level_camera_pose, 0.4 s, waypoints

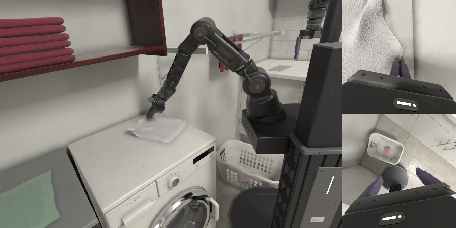R 777 233 1102, 0 100 0, 99 0 -11, 110. L -191 489 1032, -58 75 32, -29 -55 78, 5. Camera 1377, -4 43 90, 99 10 0
R694558526500600500599500489110 L452622508442575532471445578005

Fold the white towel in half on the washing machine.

R694558525 L452623509442575532471444578002
